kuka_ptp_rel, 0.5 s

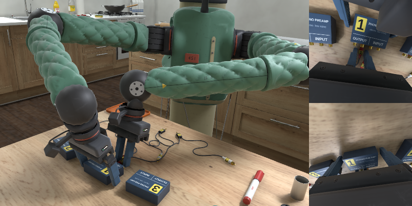R joints 106 41 -116 82 -62 82 -114, 866 -291 18, -22 14 -97, -53 -85 0, 110. L joints 95 7 -97 84 84 -74 47, 812 -241 19, 21 -14 -97, -53 -85 0, 20. Torso joints 486. Camera 1436 -105 447, -92 -8 -37, -10 99 4

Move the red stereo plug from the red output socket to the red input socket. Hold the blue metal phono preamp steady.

R: PTP_REL {A1 -0.12, A2 -0.04, A3 0.05, A4 -0.14, A5 0.07, A6 0.07, A7 -0.11}
R: GRIP(80.0)
L: PTP_REL {A1 0.04, A2 0.03, A3 -0.07, A4 0.17, A5 -0.36, A6 0.15, A7 0.20}
L: GRIP(0.2)
